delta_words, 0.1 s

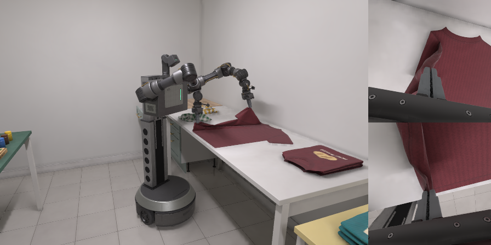R 103 515 1873, 0 100 0, 31 0 -95, 2. L 560 425 2033, 31 94 11, 35 -1 -94, 2. Base. Camera 1440, 0 27 96, 100 1 0

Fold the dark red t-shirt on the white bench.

R right 3 down 1 near 11 cw 4 close 1 L right 7 down 9 near 22 ccw 1 tipright 1 close 1 B500500500
